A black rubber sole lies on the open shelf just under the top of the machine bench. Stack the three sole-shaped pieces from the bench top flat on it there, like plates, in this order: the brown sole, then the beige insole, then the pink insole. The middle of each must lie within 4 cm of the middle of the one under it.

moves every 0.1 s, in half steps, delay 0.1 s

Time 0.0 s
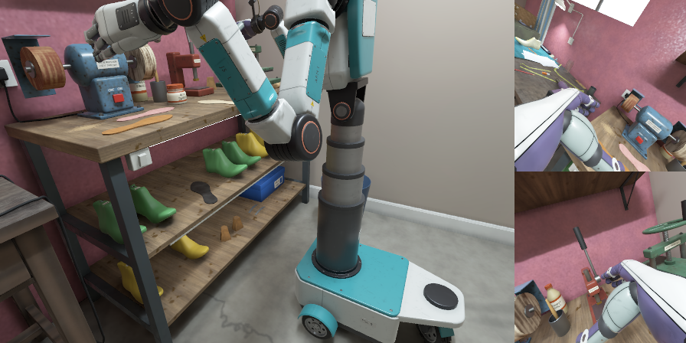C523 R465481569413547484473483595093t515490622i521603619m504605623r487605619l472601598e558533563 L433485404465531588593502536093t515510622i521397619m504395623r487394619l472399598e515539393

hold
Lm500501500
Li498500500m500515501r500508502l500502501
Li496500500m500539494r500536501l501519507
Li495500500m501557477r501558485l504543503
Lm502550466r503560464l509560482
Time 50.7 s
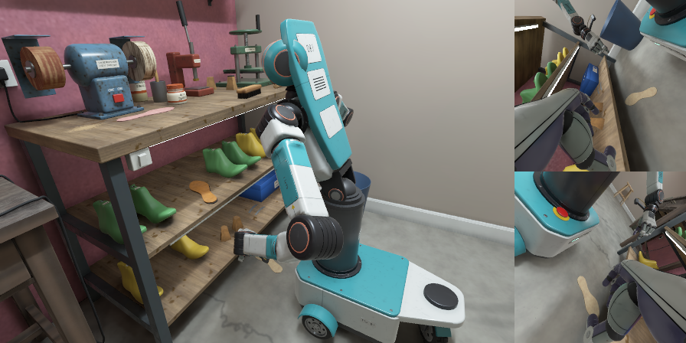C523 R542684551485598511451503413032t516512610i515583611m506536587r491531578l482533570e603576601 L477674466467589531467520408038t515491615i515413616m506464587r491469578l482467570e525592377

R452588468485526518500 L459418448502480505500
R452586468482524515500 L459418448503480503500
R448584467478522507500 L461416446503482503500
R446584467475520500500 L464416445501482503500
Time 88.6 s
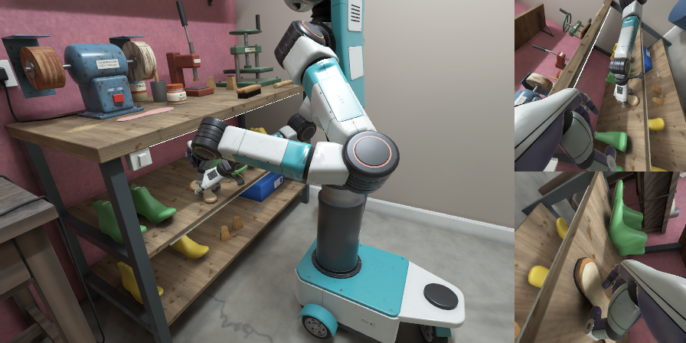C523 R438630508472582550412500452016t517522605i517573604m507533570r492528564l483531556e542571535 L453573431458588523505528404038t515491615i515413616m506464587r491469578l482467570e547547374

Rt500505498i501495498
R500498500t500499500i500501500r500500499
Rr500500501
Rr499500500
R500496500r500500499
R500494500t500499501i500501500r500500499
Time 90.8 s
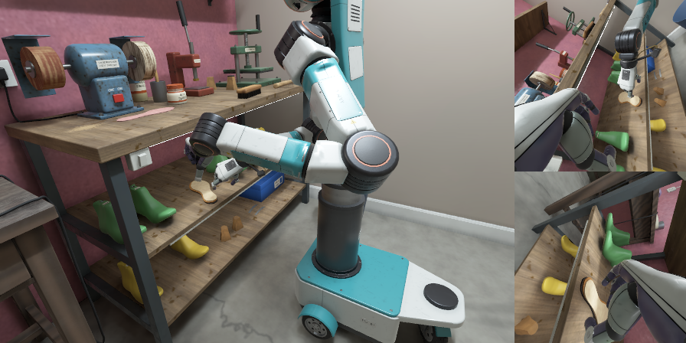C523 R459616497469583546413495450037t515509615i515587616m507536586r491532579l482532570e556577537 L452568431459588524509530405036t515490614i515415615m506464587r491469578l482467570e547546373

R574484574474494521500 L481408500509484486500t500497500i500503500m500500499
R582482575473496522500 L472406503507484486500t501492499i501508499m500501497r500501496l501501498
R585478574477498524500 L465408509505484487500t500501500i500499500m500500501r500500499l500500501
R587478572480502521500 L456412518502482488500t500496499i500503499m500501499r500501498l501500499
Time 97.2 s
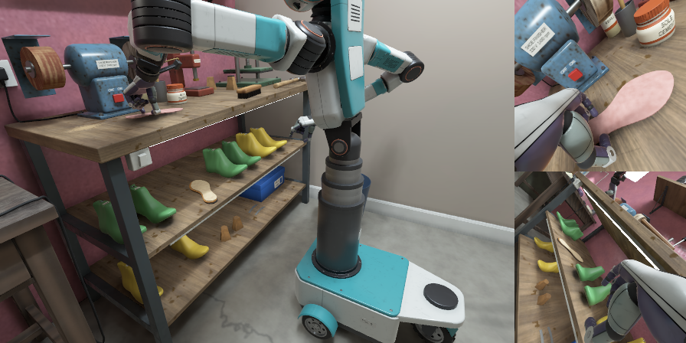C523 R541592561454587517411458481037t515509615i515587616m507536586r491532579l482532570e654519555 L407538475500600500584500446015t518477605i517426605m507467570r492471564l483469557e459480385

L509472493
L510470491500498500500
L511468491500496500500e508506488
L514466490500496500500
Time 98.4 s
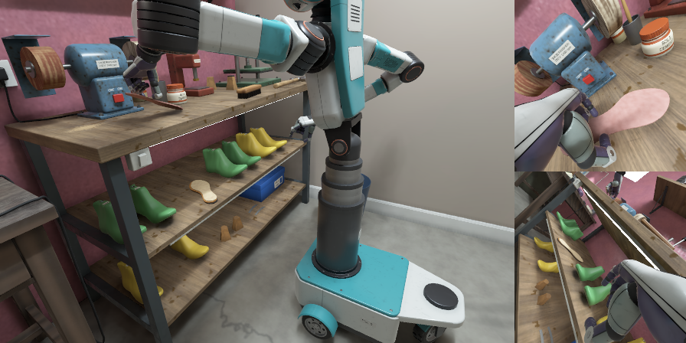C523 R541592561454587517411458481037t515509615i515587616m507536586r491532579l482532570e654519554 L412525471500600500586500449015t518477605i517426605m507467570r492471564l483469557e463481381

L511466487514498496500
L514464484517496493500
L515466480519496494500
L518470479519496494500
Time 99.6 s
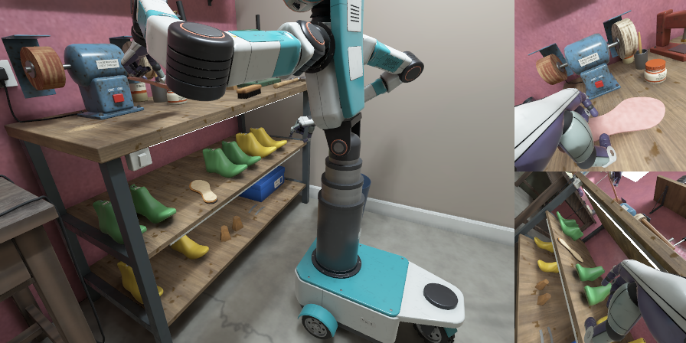C523 R541592561455587517411458481037t515509615i515587616m507536586r491532579l482532570e654519555 L420512462509595530590505456015t518477605i517426605m507467570r492471564l483469557e475497368

hold
R500500500 L500500500t499483492
R498500499 L504500495
L508502490503502499500
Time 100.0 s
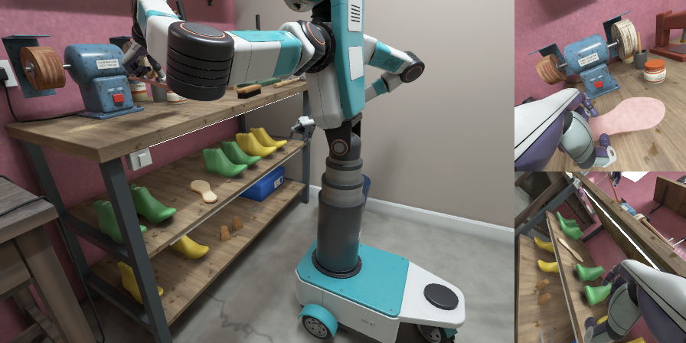C523 R542592561455587517411458481037t515509615i515587616m507536586r491532579l482532570e654519554 L421512462509595530590505456015t518477605i517426605m507467570r492471564l483469557e475497368

L514506484503504497500
L524510472503506497500
R502498501 L538514462506508496500e540552482
L549520451507510492500e554564478
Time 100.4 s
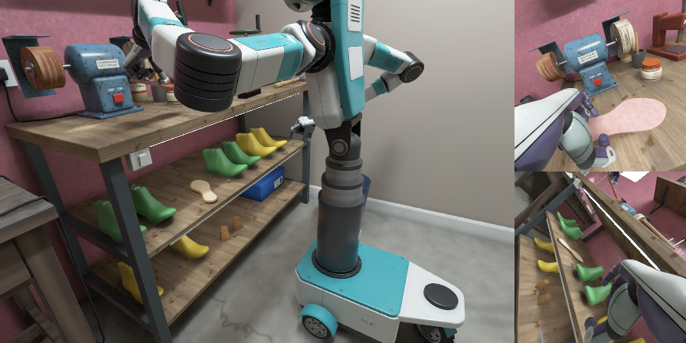C523 R541592561454587517412458481037t515509615i515587616m507536586r491532579l482532570e654519555 L424513458511594531589505454015t517476605i517425606m507467570r492471564l483469557e479503366

L555524445506508489500e559568482
L558526444506506487500e563572488
L559530446505506485500e561564494
L556536447501504484500e561554496
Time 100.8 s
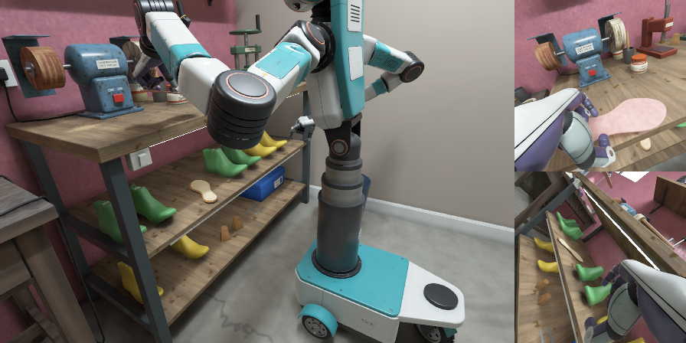C523 R541592561455587517411458481037t515509615i515587616m507536586r491532579l482532570e654519554 L436518447520591536586501449015t517476605i517425606m507467570r492471564l483469557e492518362

L552542452498500482500e561546496
R500500500 L549550456496498482500
L543558460493496483500
L536564464491492484500
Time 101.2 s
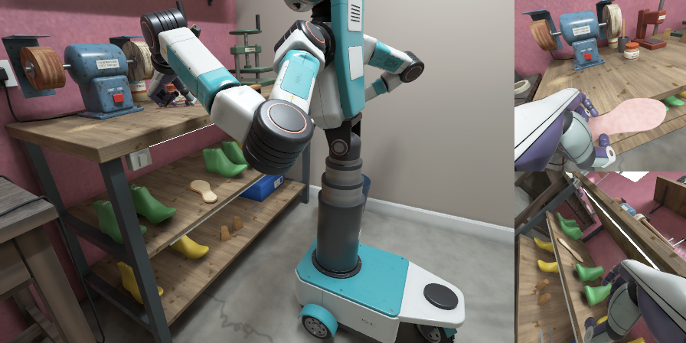C523 R541592561454587517411458481037t515509615i515587616m507536586r491532579l482532570e654519554 L448528436531588536585491449015t517476605i517425606m507467570r492471564l483469557e506529362

L532570469488490485500
L528574474486490487500
L523576476485488488500
L519578481485486488500
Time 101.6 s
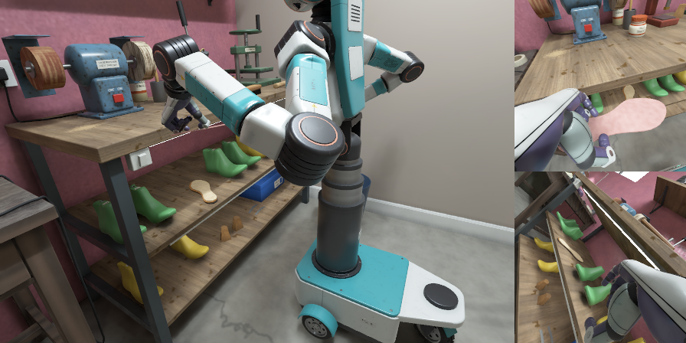C523 R541592561455587517411458481037t515509615i515587616m507536586r491532579l482532570e654519555 L456543429538587531587477456015t517476605i517425606m507467570r492471564l483469557e519534362

L515580488484484490500
L510580495486484493500
L508582503485484495500e522500499
L505582510484482497500
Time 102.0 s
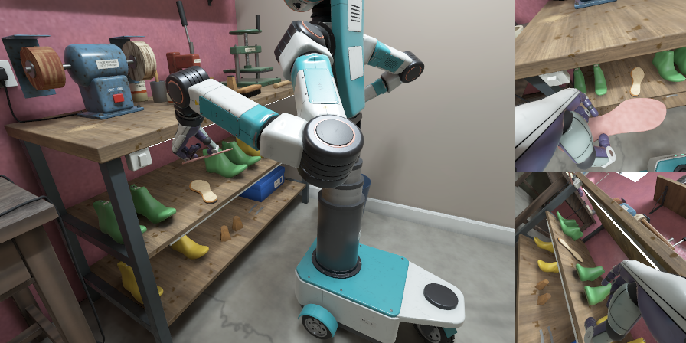C523 R541592561455587517411458481037t515509615i515587616m507536586r491532579l482532570e654519555 L459561426542587526589466470015t517476605i517425606m507467570r492471564l483469557e527536363

L502580518485480499500
L497576527487480502500
L494572536489480502500
L493570544490478505500
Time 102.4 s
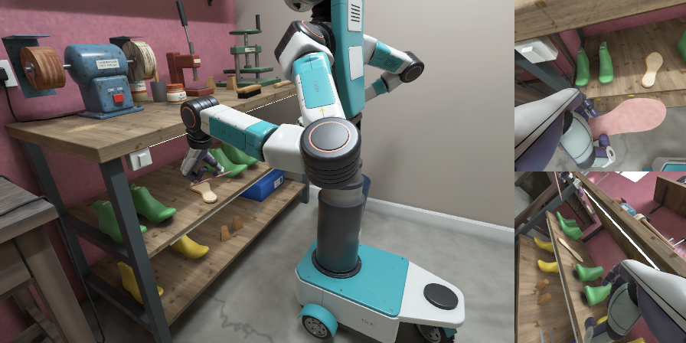C523 R541592561454587517411458481037t515509615i515587616m507536586r491532579l482532570e654519554 L460579430540589522592462487015t517476605i517425606m507467570r492471564l483469557e527538364

L493564551493478508500
L493558557495476509500
L491550563499476510500
L492544567502476513500
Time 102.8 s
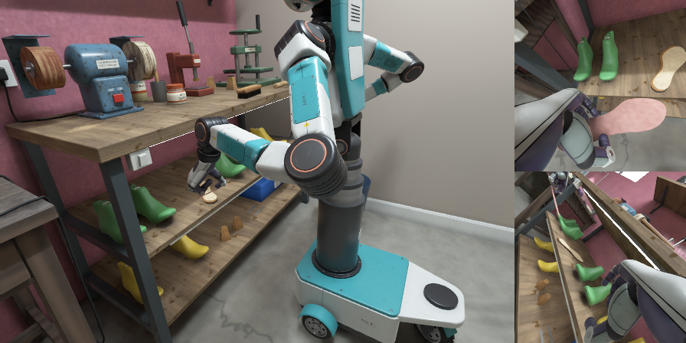C523 R541592561454587517411458481037t515509615i515587616m507536586r491532579l482532570e654519554 L458594441532592523594466505015t517476605i517425606m507467570r492471564l483469557e522547370

L495538570505478516500
L495532575507478517500
L495526576509478518500
L495522576509480518500
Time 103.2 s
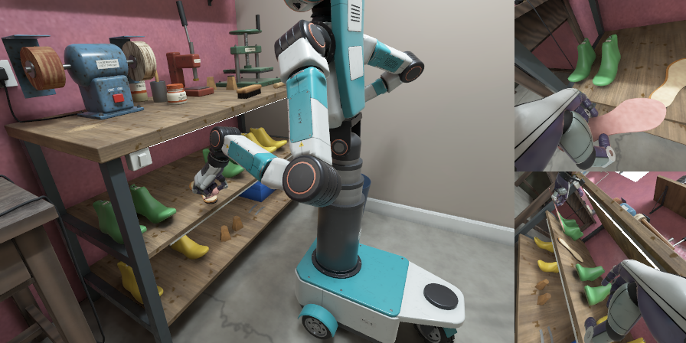C523 R541592561455587517411458481037t515509615i515587616m507536586r491532579l482532570e654519554 L455603457517594530595476521015t517476605i517425606m507467570r492471564l483469557e524561384

L492520578508480520500
L490520579508480520500
L488522578508482520500
L486524578506482519500t501484494
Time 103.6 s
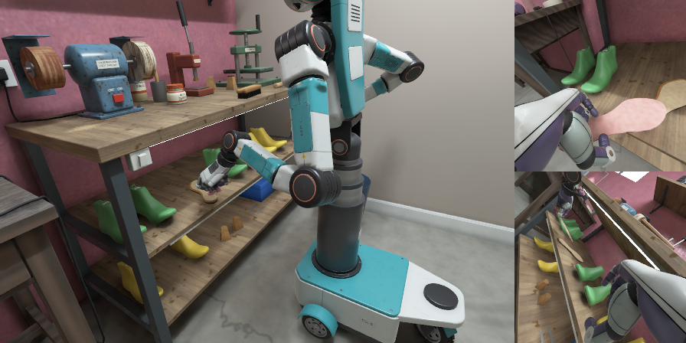C523 R541592561455587517411458481037t515509615i515587616m507536586r491532579l482532570e654519555 L453608474499593537593487534015t517476605i517425606m507467570r492471564l483469557e530573402

L487522569505484516500e504524569
L487518555502488511500e480514540
L489512537501492509500e472506520
L492506523500496506500e478502509
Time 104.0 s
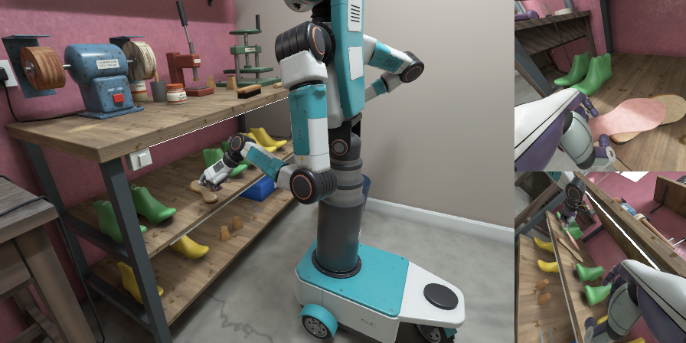C523 R541592561455587517411458481037t515509615i515587616m507536586r491532579l482532570e654519555 L449613490484591539590497544015t517477605i517426606m507467570r492471564l483469557e530578417

L496504511501498504500e488502504
Le496500501
hold
L500498500500500500500
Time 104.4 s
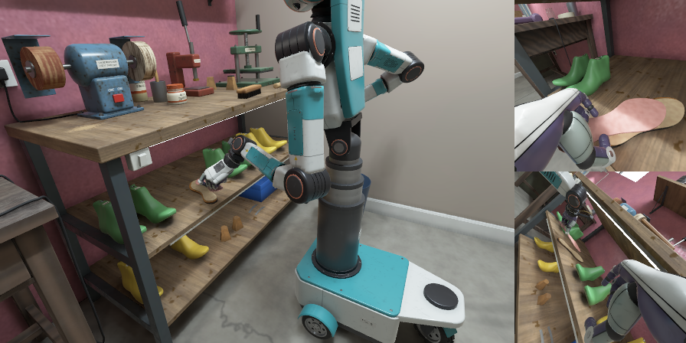C523 R541592561454587517411458481037t515509615i515587616m507536586r491532579l482532570e654519554 L448614493480590539588500547015t517477605i517426606m507467570r492471564l483469557e527579418

hold
L495500509
L484502522e476504519
L474506538e450504523
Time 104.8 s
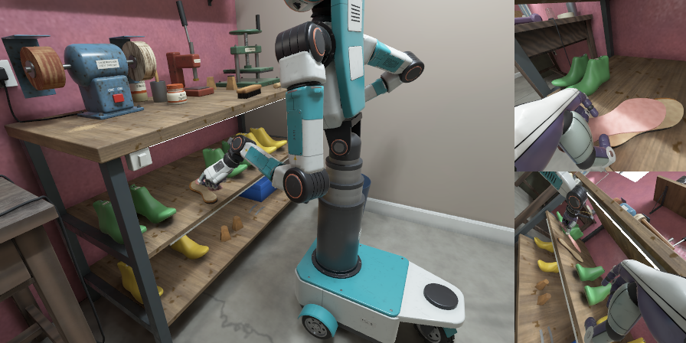C523 R541592561454587517412458481037t515509615i515587616m507536586r491532579l482532570e654519554 L447614494480590539588500547015t517477605i517426606m507467570r492471564l483469557e527579419

L469510546e446504534
L468514548e453504539
L472520543e453500532
L478526533e460498524
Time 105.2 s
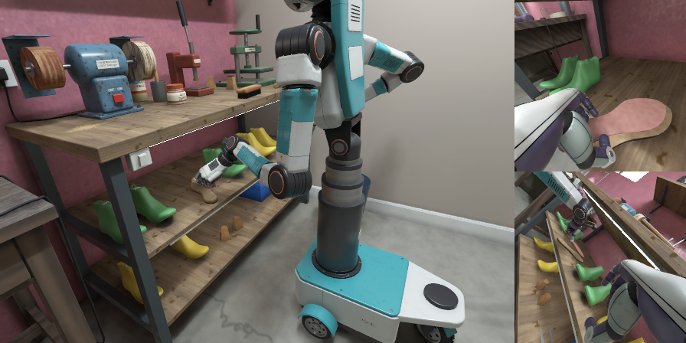C523 R541592561454587517411458481037t515509615i515587616m507536586r491532579l482532570e654519554 L440617504480590539588500547015t517477605i517426606m507467570r492471564l483469557e516580426

L486530523e476498519
L493530514
L496524505
L500520500
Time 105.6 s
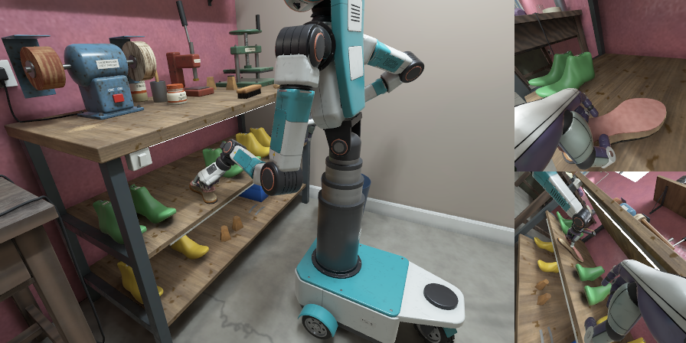C523 R541592561454587517411458481037t515509615i515587616m507536586r491532579l482532570e654519554 L437624509480590539588500547015t517477605i517426606m507467570r492471564l483469557e511579430

L501518498500498500500
L501516498
L501514498
L500510500
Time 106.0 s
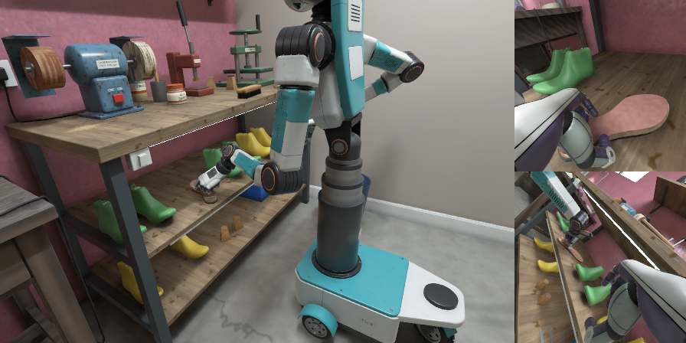C523 R541592561454587517411458481037t515509615i515587616m507536586r491532579l482532570e654519554 L437628509479590539588500547015t517477605i517426606m507467570r492471564l483469557e511580431

L500508500
hold
hold
hold
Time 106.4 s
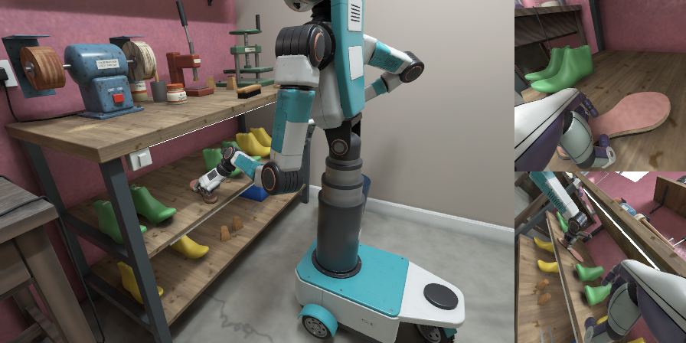C523 R541592561454587517412458481037t515509615i515587616m507536586r491532579l482532570e654519554 L437629509479590539588500547015t517477605i517426606m507467570r492471564l483469557e512580431

L500498500t501491497i502510496r500500499
L500496500t500499500i500501500r500500501l500500501
Lt500501500i500499500r499500500l499500500
Lr500500499l501500500
L500496500t500501500i500499500r500500499l501500500
L500494500t499504501i499497500m500499507r500500503l500500502
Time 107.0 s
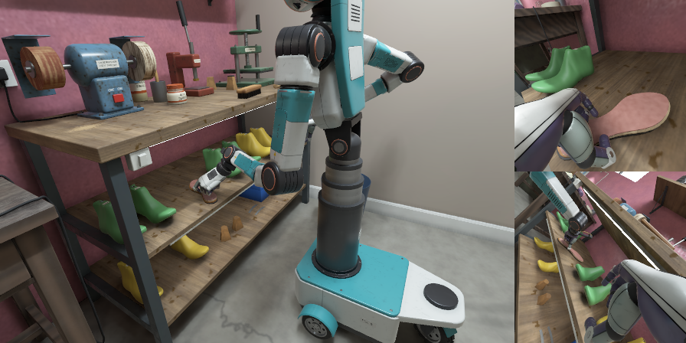C523 R541592561454587517412458481037t515509615i515587616m507536586r491532579l482532570e654519554 L437629509479590539588500547016t517477605i517426606m507467570r492472565l482469557e512580431

Lt499507502i499494502m500499511r500499507l500500505
L500496500t500502500i500498500m500498511r500499505l500500509
L500484500t500502500i500497501m500497508r499498508l500500510
L503470499t499503501i499497503m500498506r499498507l500499508
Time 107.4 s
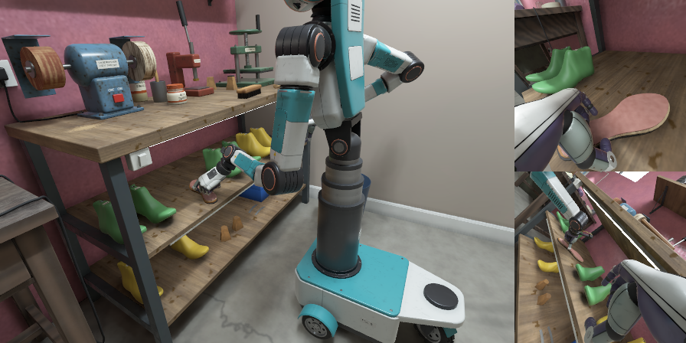C523 R541592561454587517412458481037t515509615i515587616m507536586r491532579l482532570e654519554 L437628509479590539588500547024t516483607i516421607m507466580r492471570l483469562e512580431

L505466493499504502500t499507505i499493508r499498504l500499506
L510468484497506501500t499508508i499494509m500499503r500499502l500499502e496498473
L516468472497506501500i500497505l500499502e499496461
L522466461497506503500i500499501
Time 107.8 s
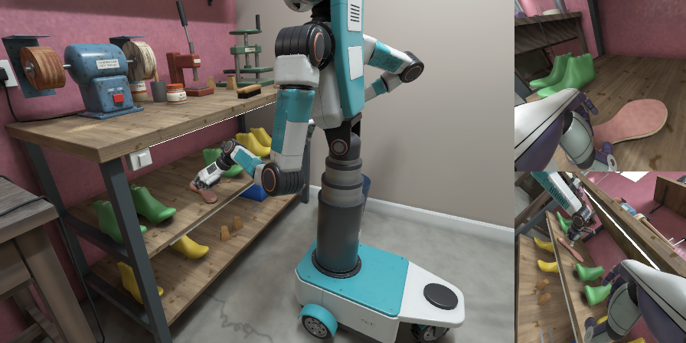C523 R541592561455587517411458481037t515509615i515587616m507536586r491532579l482532570e654519555 L438621507480590538589501545034t515488611i515415614m507464586r491469578l482468569e512579428

L526470450497506503500
L529474440497506503500
L534478433497506503500
L537480428497506501500e522472417
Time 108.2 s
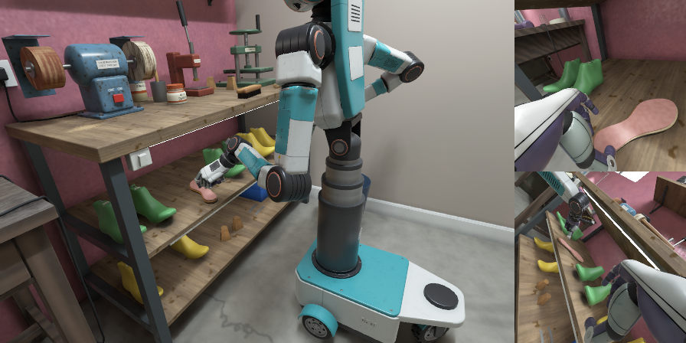C523 R541592561454587517412458481037t515509615i515587616m507536586r491532579l482532570e654519554 L444615496479591537591504541037t515491615i515414615m507463587r491468578l482468570e515577415

L539484425497506501500e522464412
L537486424497506503500e525460416
L532490433e525462428
L526492448e519468445
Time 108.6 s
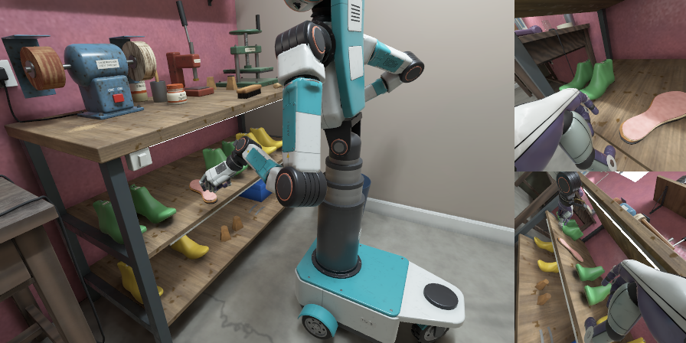C523 R541592561454587517411458481037t515509615i515587616m507536586r491532579l482532570e654519554 L451611482480591536593506537037t515491615i515414615m507463587r491468578l482468570e521570397

L514496471498502499500e510482472
Le503494492
L500500500500500500500
hold
